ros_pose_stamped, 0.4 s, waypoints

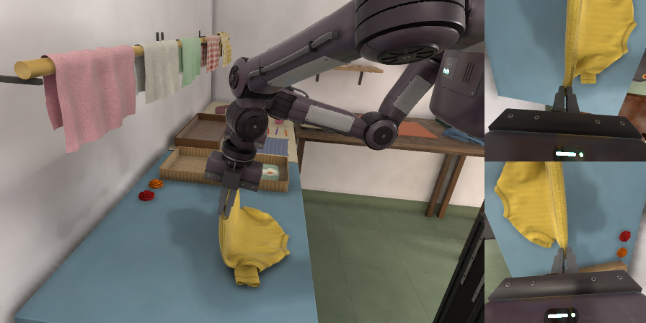R 583 -109 179, 18 1 -98, 98 5 18, 4. L 571 128 179, 17 1 -99, -98 -5 -17, 3. Base. Camera 462 692 547, 12 -91 -40, -99 -16 6
right_pose: {position: {x: 0.5828, y: -0.1086, z: 0.1788}, orientation: {x: 0.687, y: 0.722, z: 0.065, w: 0.061}}
right_gripper: {position: 0.0038}
left_pose: {position: {x: 0.5710, y: 0.1276, z: 0.1786}, orientation: {x: -0.721, y: 0.688, z: -0.060, w: 0.061}}
left_gripper: {position: 0.0032}
base: {forward: 0.0000, left: 0.0000, turn_left: 0.000}

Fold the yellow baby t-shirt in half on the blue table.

right_pose: {position: {x: 0.5825, y: -0.1090, z: 0.1780}, orientation: {x: 0.687, y: 0.721, z: 0.067, w: 0.063}}
right_gripper: {position: 0.0053}
left_pose: {position: {x: 0.5710, y: 0.1278, z: 0.1780}, orientation: {x: -0.721, y: 0.687, z: -0.063, w: 0.064}}
left_gripper: {position: 0.0000}
